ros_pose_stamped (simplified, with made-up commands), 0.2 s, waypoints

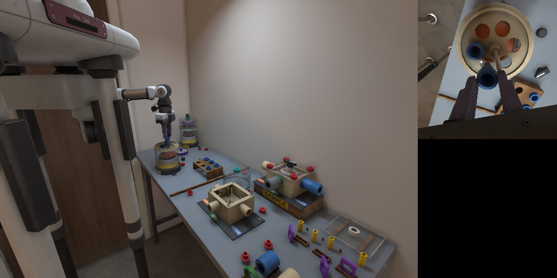R 552 -137 213, 0 0 -100, 97 -23 0, 28. Base. Camera -359 -486 491, 94 13 -31, 13 -99 -2
pose: {position: {x: 0.5517, y: -0.1368, z: 0.2130}, orientation: {x: -0.785, y: -0.620, z: -0.001, w: 0.001}}
gripper: {position: 0.0283}
base: {forward: 0.0000, left: 0.0000, turn_left: 0.000}

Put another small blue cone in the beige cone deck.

pose: {position: {x: 0.5511, y: -0.1376, z: 0.1890}, orientation: {x: -0.785, y: -0.620, z: -0.001, w: 0.001}}
gripper: {position: 0.0255}
